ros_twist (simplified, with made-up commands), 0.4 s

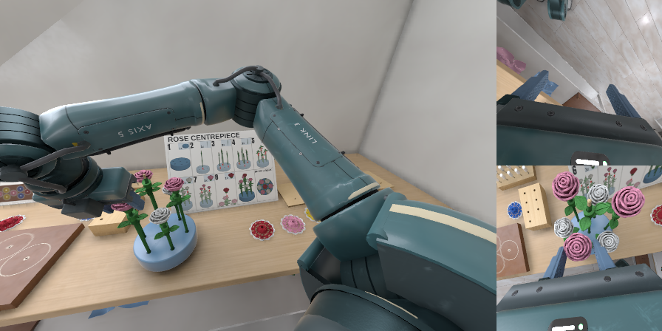R 468 -46 227, 42 -27 -87, -55 -83 0, 49. L 338 331 189, 0 0 -100, 0 100 0, 110. Base. Head -43 30. Camera 96 -61 476, 64 -59 -50, -68 -73 0

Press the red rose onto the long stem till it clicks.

right_twist: {linear: {x: -0.036, y: -0.004, z: 0.066}, angular: {x: 0.00, y: 0.00, z: 0.11}}
right_gripper: {position: 0.058}
left_twist: {linear: {x: 0.000, y: 0.000, z: 0.000}, angular: {x: 0.00, y: 0.00, z: 0.00}}
left_gripper: {position: 0.110}
cmd_vel: {linear: {x: 0.000, y: 0.000}, angular: {z: 0.000}}
head: {pan: 0.00, tilt: 0.00}
